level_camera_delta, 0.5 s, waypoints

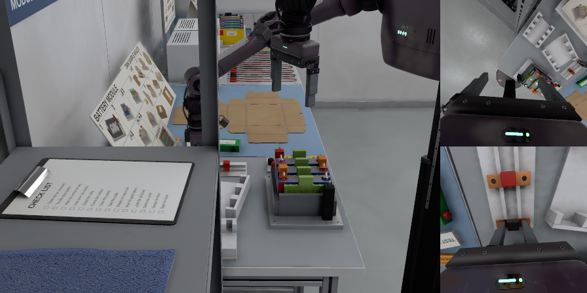R -83 795 1584, 0 100 0, -3 0 -100, 35. L 152 391 1108, 0 100 0, -51 0 86, 110. Base. Camera 829, -1 42 91, 100 2 0

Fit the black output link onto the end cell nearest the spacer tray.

R500503501500500500479 L501500500 B500500500
